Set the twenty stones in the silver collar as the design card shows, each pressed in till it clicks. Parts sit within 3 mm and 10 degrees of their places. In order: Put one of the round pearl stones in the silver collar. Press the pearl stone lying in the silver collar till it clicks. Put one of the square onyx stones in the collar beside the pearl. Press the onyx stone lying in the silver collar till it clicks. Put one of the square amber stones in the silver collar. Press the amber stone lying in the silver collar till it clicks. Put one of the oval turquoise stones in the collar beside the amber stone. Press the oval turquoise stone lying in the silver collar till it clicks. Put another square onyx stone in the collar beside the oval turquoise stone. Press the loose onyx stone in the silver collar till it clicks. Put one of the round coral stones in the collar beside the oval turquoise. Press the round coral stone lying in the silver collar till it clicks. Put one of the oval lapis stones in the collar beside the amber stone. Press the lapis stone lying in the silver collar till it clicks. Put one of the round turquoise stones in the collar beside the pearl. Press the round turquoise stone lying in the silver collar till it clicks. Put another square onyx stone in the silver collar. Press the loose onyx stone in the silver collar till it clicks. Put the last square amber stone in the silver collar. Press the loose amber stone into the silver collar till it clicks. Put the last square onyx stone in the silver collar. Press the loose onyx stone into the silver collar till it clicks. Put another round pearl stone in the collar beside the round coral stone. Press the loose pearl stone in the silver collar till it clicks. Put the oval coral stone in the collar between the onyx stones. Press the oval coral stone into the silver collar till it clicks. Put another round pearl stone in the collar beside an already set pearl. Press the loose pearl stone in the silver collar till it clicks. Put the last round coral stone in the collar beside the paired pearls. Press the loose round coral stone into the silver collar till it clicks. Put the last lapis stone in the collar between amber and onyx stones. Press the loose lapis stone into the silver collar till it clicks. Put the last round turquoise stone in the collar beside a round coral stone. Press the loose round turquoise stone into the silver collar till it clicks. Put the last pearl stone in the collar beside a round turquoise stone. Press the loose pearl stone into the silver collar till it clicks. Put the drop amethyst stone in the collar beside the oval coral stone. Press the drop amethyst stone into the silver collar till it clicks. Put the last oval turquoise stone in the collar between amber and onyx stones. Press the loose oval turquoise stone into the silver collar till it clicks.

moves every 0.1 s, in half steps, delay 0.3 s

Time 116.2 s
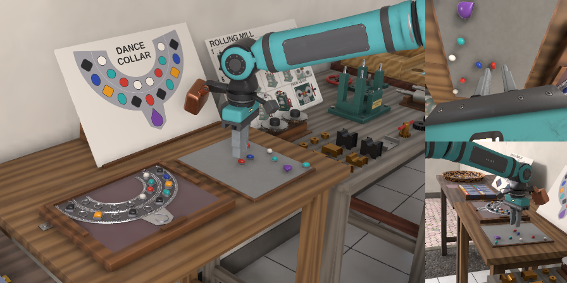C526 R515654542500600500457500410024

R502512501
R502526501
R502528501
R501522498
hold
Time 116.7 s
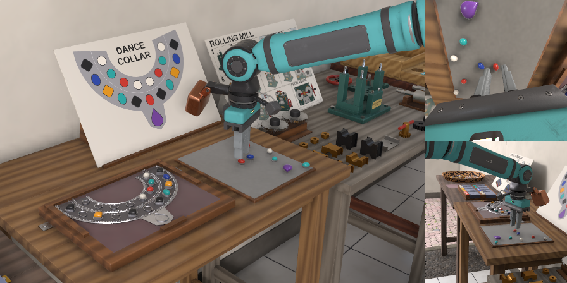C526 R516655543500600500457500410024

hold
hold
R502498501500500500476
hold
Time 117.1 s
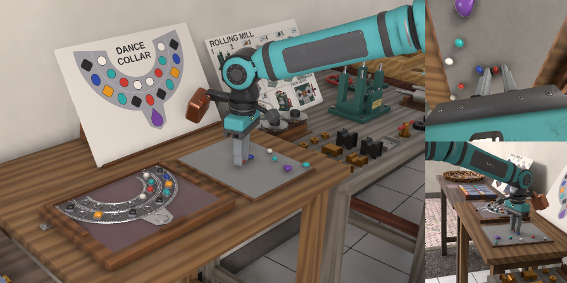C526 R516659543500600500457500410024

hold
hold
R501494498
R501478498
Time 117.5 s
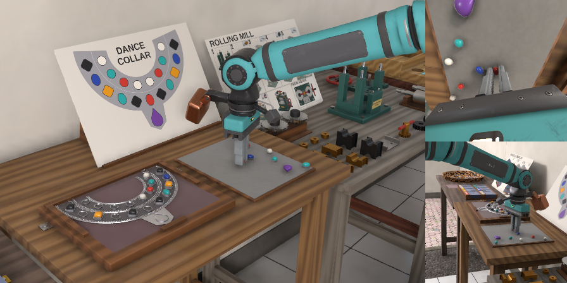C526 R516659543500600500457500410012

R503462499
R503464499
R503478499
hold
hold
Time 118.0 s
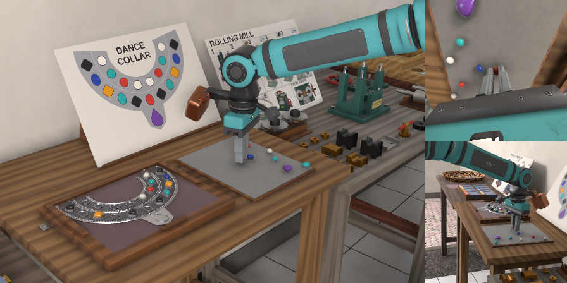C526 R516657543500600500457500410011

hold
R487480483500504500500
R469464462500508500500
R441454430500512500500
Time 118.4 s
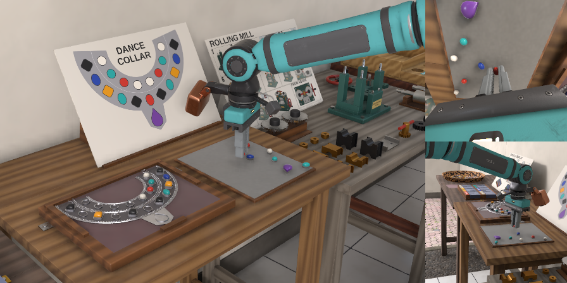C526 R516654543500600500457500410011

R421456404500516500500
R407464389499520502500
R402472382499522502500
R400482381499522502500
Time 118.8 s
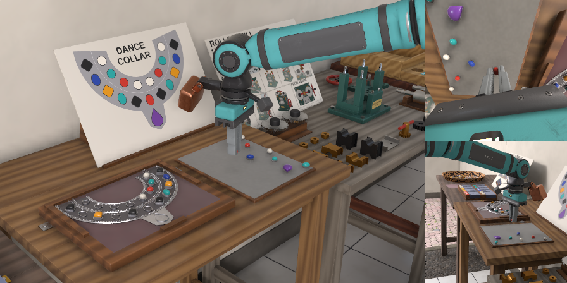C526 R509649536500600500452500412011

R399488378499520502500
R398496380499520502500
R400502381500520500500
R408510388500520500500
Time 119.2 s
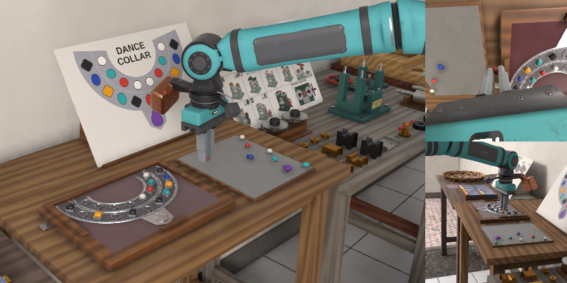C526 R492645516500600500442500419011

R415518399499518502500
R432522417497514501500
R450526439497512501500
R467528461
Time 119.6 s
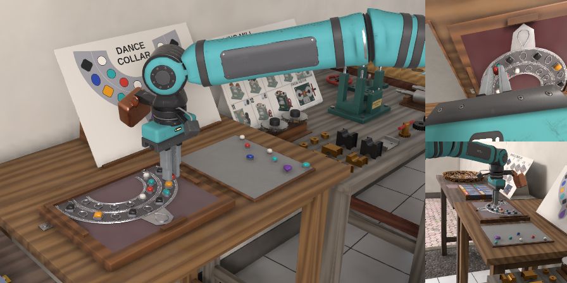C526 R477645498500600501434501425011

R483530477
R493526489
R499522497
R502516501
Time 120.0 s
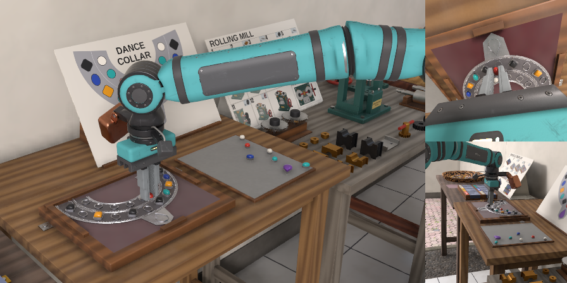C526 R467651486500600500428500431011

R503512502
R502506501
hold
hold
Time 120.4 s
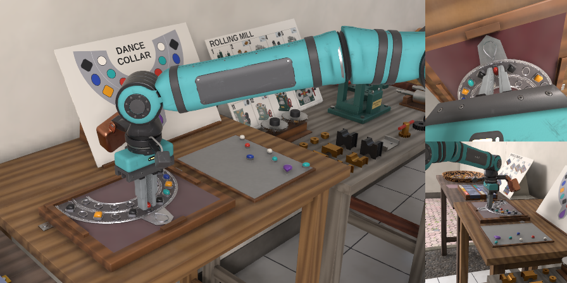C526 R466655485500600500428500431011

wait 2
R502498501500500500510
R502498501500500500506
R502496501
R503482499
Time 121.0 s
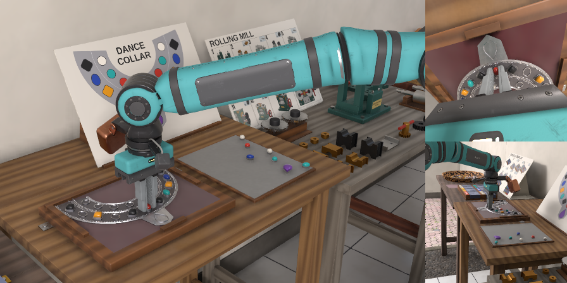C526 R466656485500600500428500431011

R503470499
R503472499
R503482502
hold
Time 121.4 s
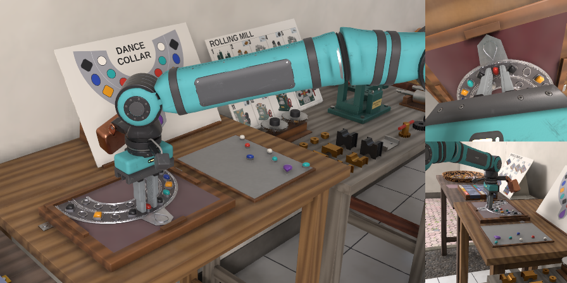C526 R466655485500600500428500431017

hold
R503496499500500500483
hold
hold
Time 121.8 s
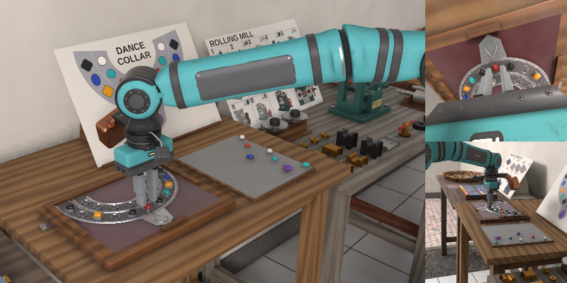C526 R466652485500600500428500431017

R502496501
R502498501
R502508501
R503518502
R503524502
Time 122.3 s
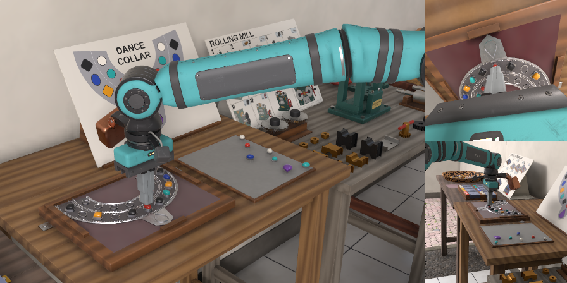C526 R466652484501600500428500431000

R503522502
R502520501
R502520501500500500500
hold
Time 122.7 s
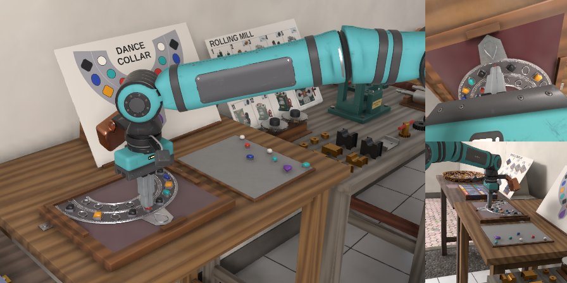C526 R466654485500600500428500431000

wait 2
R502498501
R505476503500500500525
R521464519
R542456540
R569460569
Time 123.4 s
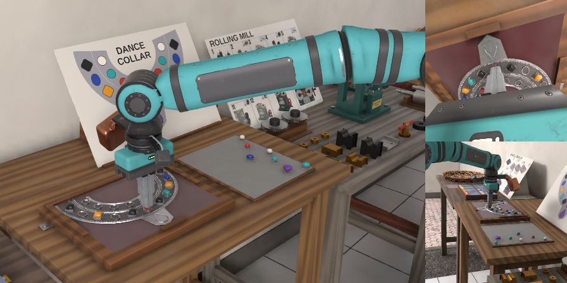C526 R466654485500600500428500431000

R586468591
R599476605
R604482608
R606488609
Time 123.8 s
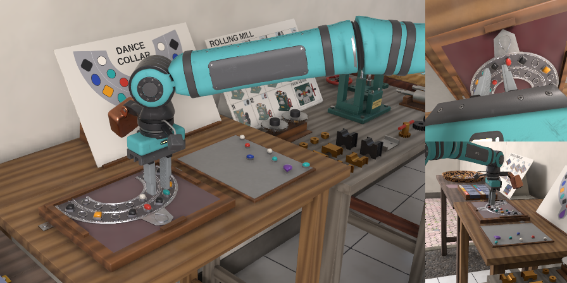C526 R473648492500600500428500431025

R605492610
R605496610
R605498610
R607502611
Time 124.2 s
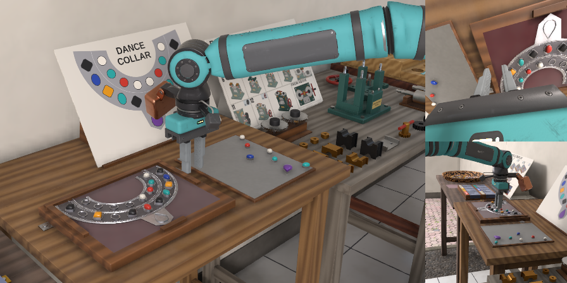C526 R490645510499600500428499431025

R607506611
R605512610
R604516608
R600522603
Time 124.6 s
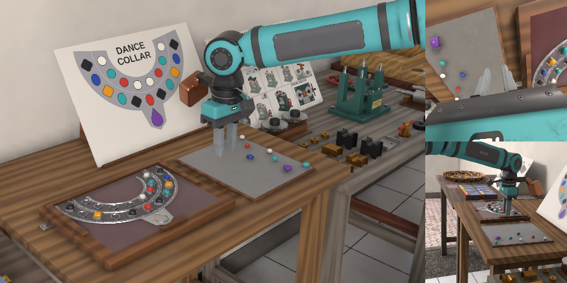C526 R505646527499600499428499431025

R594528597
R576532580
R556530559
R532522532
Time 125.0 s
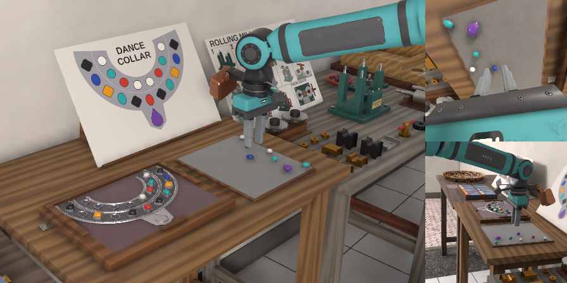C526 R525649548499600499428499431025

R515510513
hold
hold
hold
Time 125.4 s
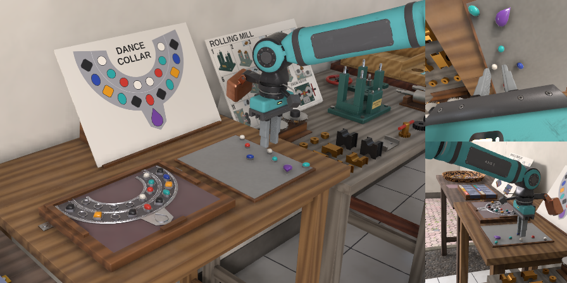C526 R534654557499600500428499431025

R500514500
R500526500
R500530500
R502520501
R503510499
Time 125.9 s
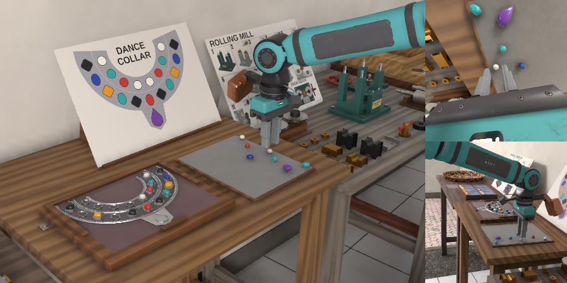C526 R534655557500600500428500431025

hold
R501500498
hold
R501498498500500500475
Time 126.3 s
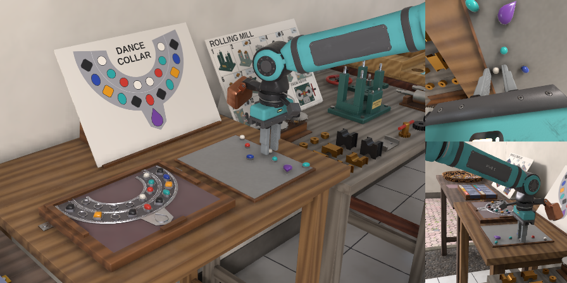C526 R534659558500600500428500431025

hold
hold
hold
R500488500
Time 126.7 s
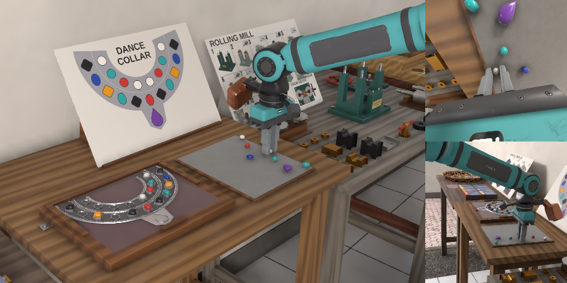C526 R534660558500600500428500431017

R500468500
R501462498
R503470499
hold
hold
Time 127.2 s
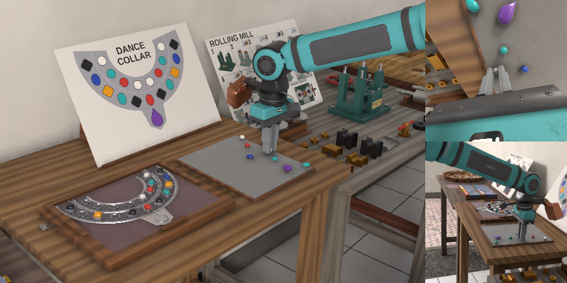C526 R534658558500600500428500431012

hold
R482482483
R461468464
R430458437
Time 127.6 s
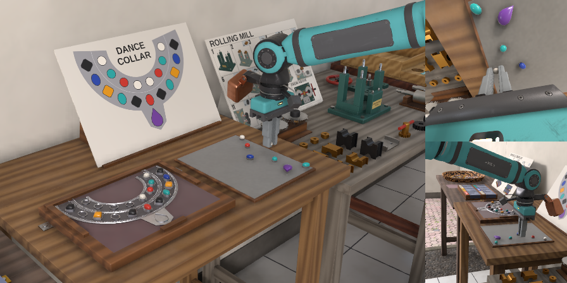C526 R534654558500600500428500431012

R408460415
R392466402
R386472396
R385478395
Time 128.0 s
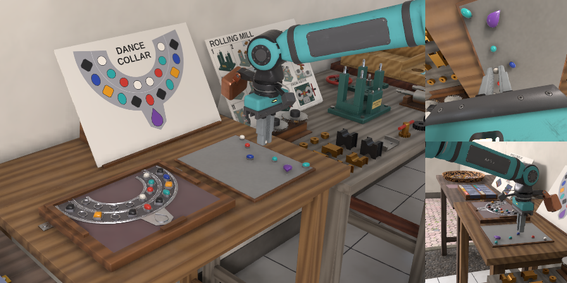C526 R529651553500600500428500431012

R383484394
R383488394
R383492394
R383496394
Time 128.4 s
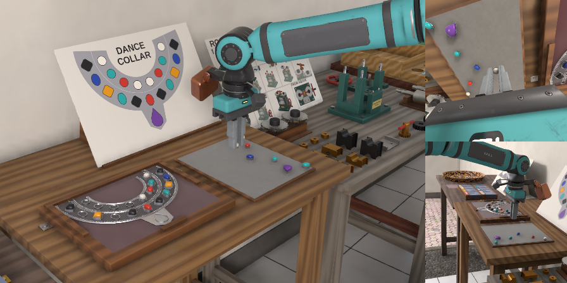C526 R510646536500600501428501431012

R383500394
R383504394
R384508397
R391512404
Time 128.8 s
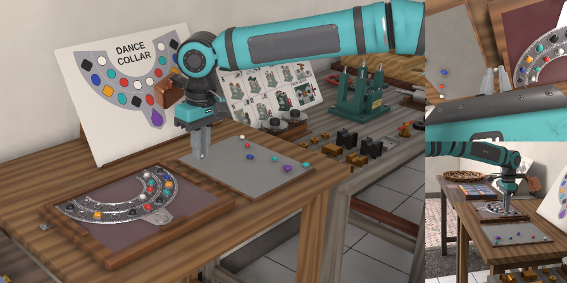C526 R492644521500600501428500431012

R404516413
R422520430
R441522446
R461526464
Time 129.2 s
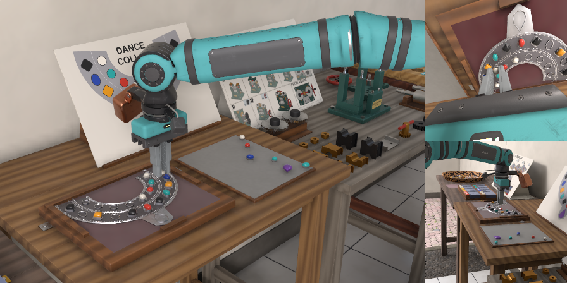C526 R469646501500600501428501431012

R477528480
R489526491
R498522496
R503516499
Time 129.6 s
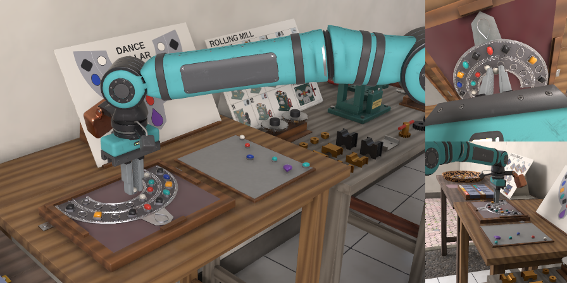C526 R458650490500600500428500431012

R503512499
hold
R502502501
hold
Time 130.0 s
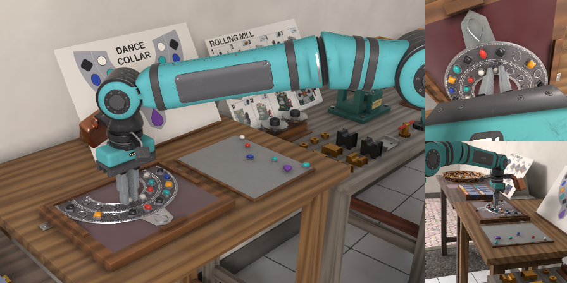C526 R456655489500600500428500431012

hold
R502498501500500500510
R502498501500500500507
hold
hold
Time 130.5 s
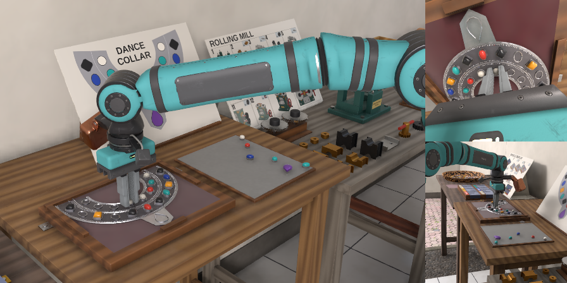C526 R456656489500600500428500431012

R503488499
R503476499
R503470499
R503476499
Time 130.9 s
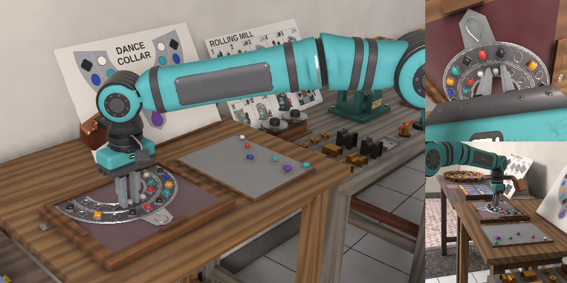C526 R456656489500600500428500431019

hold
hold
hold
R502496501500500500481
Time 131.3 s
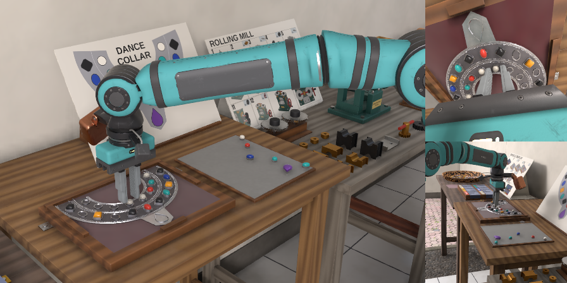C526 R456652489500600500428500431019

hold
hold
hold
R503504499
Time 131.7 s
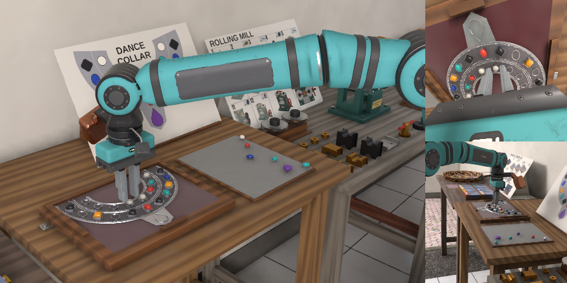C526 R456652489500600500428500431006

R503514499
R503522499
R502522501
R502520501
R503520502
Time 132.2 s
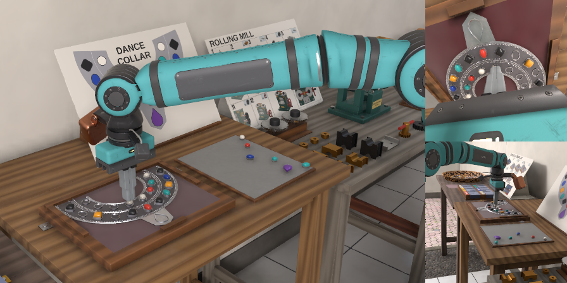C526 R456652488500600500428500431000

hold
hold
R502496501
R504476505499500497525
R520462521
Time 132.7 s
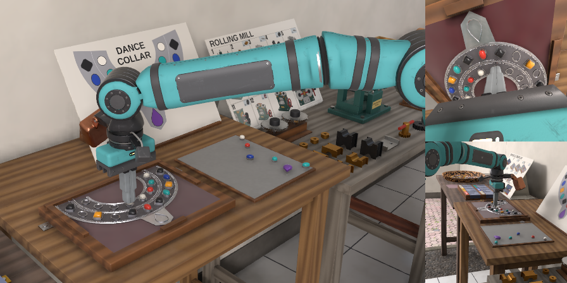C526 R456654488499600500428500431000

R540456543
R565460572
R582468595
R594478609
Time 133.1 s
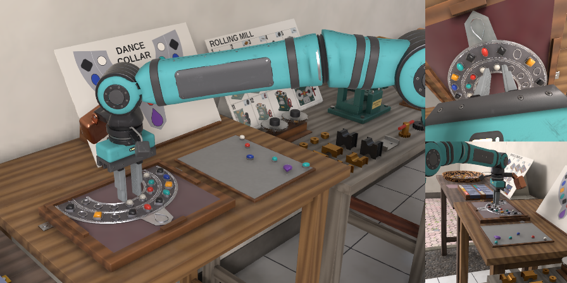C526 R456652489501600500428501431025

R598482615
R599488616
R599492616502500501500
R601496617
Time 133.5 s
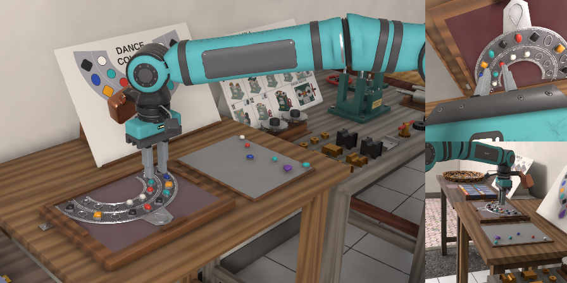C526 R471646506500600500428500431025

R601498617
R601502617
R599506616
R599510616
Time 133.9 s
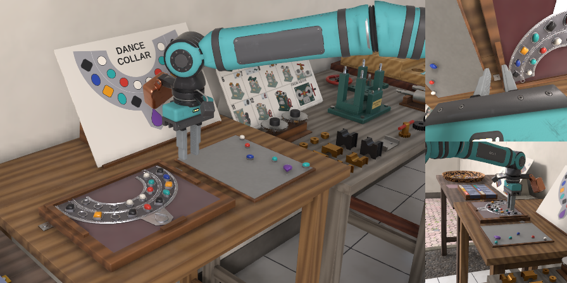C526 R487645526500600500428500431025

R599516614
R596520610
R588528603
R572532584
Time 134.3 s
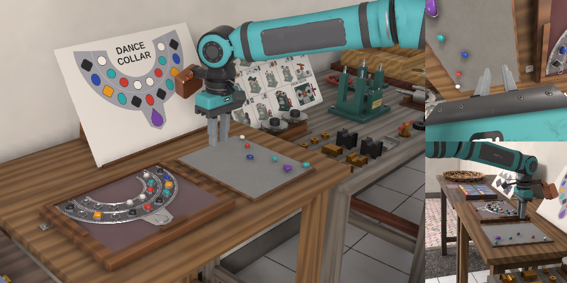C526 R504647546499600500428499431025

R553530560
R531522534
hold
hold
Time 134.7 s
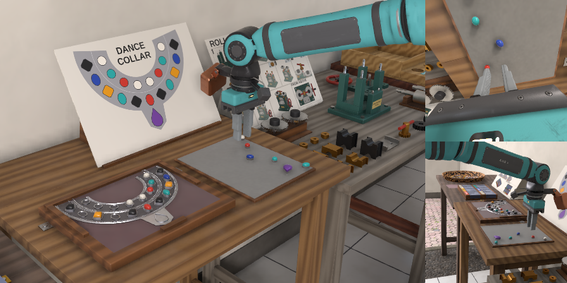C526 R517651561499600500428499431025

hold
hold
R501512498
R503524499
R503528499
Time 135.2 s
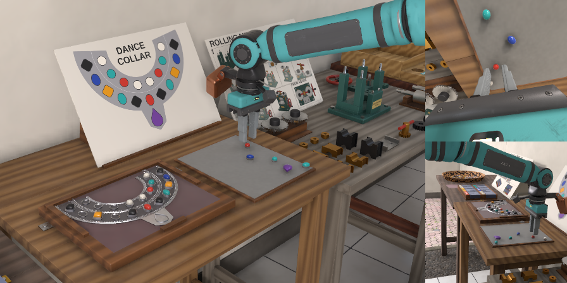C526 R521654566500600500428500431025

R500520500
R501510498
hold
hold
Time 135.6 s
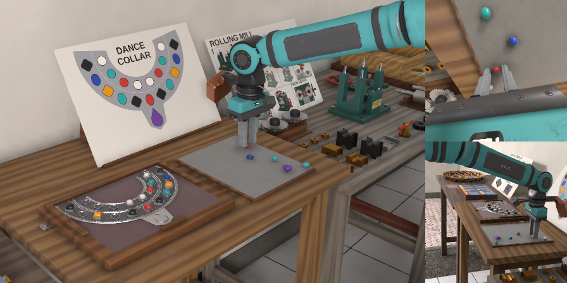C526 R521658566500600500428500431025

hold
R500498500500500500475
hold
hold
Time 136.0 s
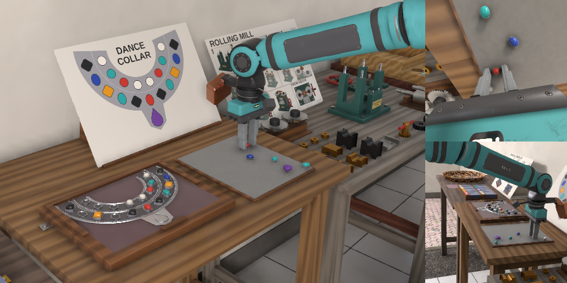C526 R521659566500600500428500431025

hold
R503486499
R503468499
R503460499
R501470498
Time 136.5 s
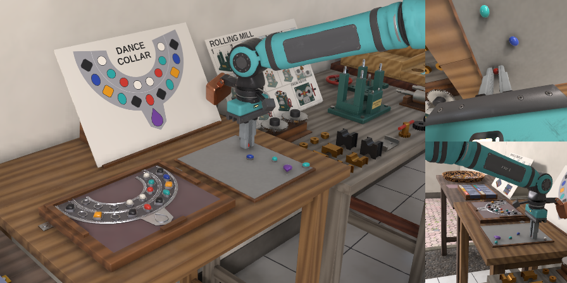C526 R521659566500600500428500431012

hold
hold
hold
R484482479
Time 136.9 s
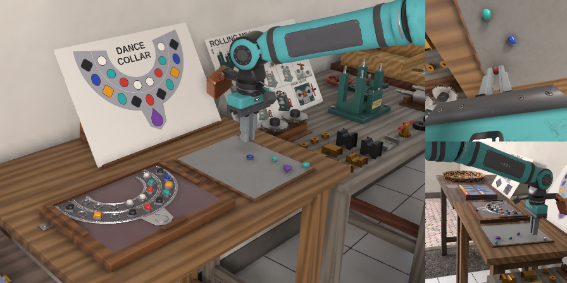C526 R521655566500600500428500431012

R465468457
R436458427
R415460403
R400466388
